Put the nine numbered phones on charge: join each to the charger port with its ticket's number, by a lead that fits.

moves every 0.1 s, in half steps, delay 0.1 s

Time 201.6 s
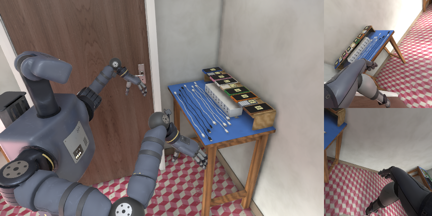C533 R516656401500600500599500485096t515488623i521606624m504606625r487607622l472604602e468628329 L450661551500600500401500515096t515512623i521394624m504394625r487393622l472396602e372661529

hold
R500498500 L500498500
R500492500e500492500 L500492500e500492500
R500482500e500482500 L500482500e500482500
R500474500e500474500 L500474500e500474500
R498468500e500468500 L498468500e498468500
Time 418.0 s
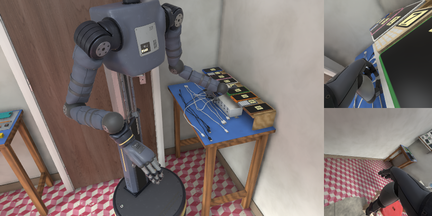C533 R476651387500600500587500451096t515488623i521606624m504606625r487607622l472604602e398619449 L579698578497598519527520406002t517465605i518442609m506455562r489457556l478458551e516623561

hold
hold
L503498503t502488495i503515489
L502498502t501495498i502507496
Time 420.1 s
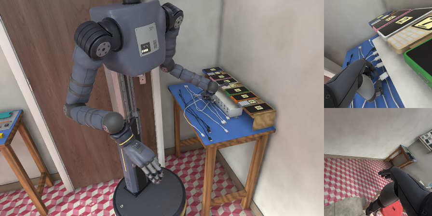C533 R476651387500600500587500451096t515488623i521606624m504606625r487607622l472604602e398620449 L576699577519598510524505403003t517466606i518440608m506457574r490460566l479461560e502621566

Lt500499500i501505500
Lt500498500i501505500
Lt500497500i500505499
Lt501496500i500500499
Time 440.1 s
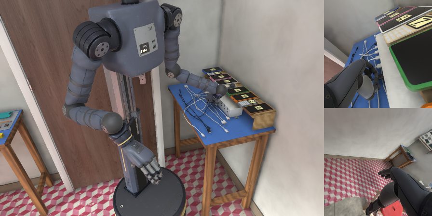C533 R476651387500600500587500451096t515488623i521606624m504606625r487607622l472604602e398620449 L581699567518597513541505409000t514455605i519449607m507455563r490457556l478458551e510626554

L495500497t504507499i500495498m499500506r500501505l501502507
L493498494500504502500t503513502i498487500m500501506r500502505l500502505
L489494495500510502500t503514504i498486502m500501505e488494516
L482488496500512500500t501511503i498488502m500500503r500500502l500500502
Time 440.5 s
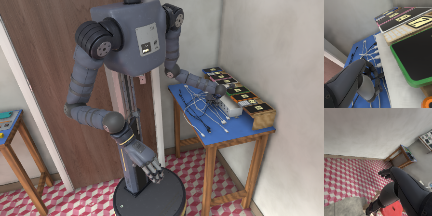C533 R477651387500600500587500451096t515488623i521606624m504606625r487607622l472604602e398620449 L580699566518598512537505407005t518467607i518438607m506456569r490459562l478461557e508625556

L484474498500512500500t500503500i499496501m500500502r500500502
L487464495500514502500i500501500m500500504r500500502
L488460487502522502500t499498499r500500502l500500501
L489466477503532503500m500500502r500500502
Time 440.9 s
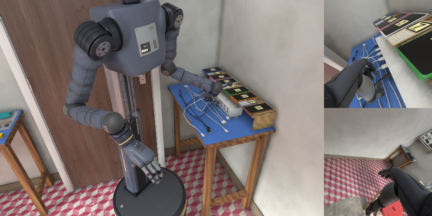C533 R476651387500600500587500451096t515488623i521606624m504606625r487607622l472604602e398619449 L577693565518598511529505404010t518470607i517435608m506456573r490459564l478460558e503624559

L485478464505538505500t500499500i500501500m500500501
L481488455503540505500i500501500e482488525
L482496451503538505500e485488523
L482498453503538505500
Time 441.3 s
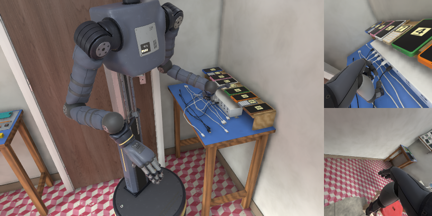C533 R476651387500600500587500451096t515488623i521606624m504606625r487607622l472604602e398620449 L573689557518598509501509400008t517469607i518436608m506456574r490459565l478460559e498622564

L482500451503540505500
L482500451503540505500
L482500451503538503500
L482500451501538504500
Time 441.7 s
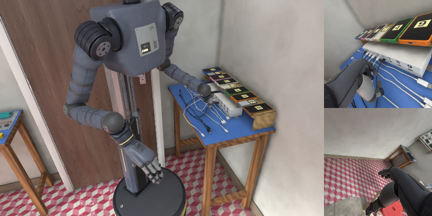C533 R477651387500600500587500451096t515488623i521606624m504606625r487607622l472604602e398619449 L569689546517598506469511405008t518469607i518436608m506456574r490459565l478460559e495619568

L482500451501538504500e504490519
L484500453503538505500
L484500451503540505500
L482500451503540505500
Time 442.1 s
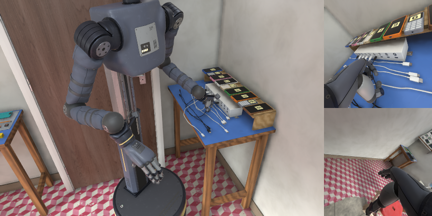C533 R477651387500600500587500451096t515488623i521606624m504606625r487607622l472604602e398619449 L565689535514599504443511418008t518469607i518436608m506456574r490459565l478460559e496617572

L482500451503540505500
L482500451503538505500
L485500449501538504500e518496512
L485500449501538504500e522496511
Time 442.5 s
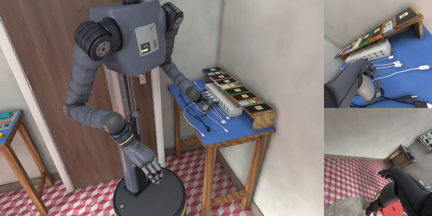C533 R476651387500600500587500451096t515488623i521606624m504606625r487607622l472604602e398619449 L562689526512599503425511435008t518469607i518436608m506456574r490459565l478460559e497617573

L484500451503540505500
L484502451503540505500
L482504451503538505500
L484506453501536504500
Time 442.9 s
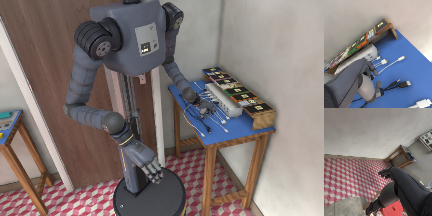C533 R477651387500600500587500451096t515488623i521606624m504606625r487607622l472604602e398619449 L558689514509600502407509463008t518469607i518436608m506456574r490459565l478460559e502616575

L487520464501532504500
L493532478502526502500
L496532489502514502500
L499526496
